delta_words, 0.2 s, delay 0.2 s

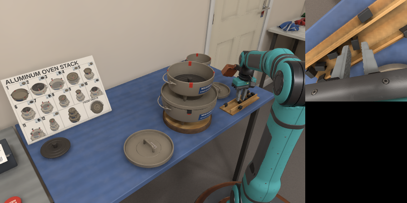R 463 720 1074, 0 100 0, -96 0 -28, 20. Camera 762, -1 57 82, 100 1 0

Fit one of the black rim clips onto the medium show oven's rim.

R down 11
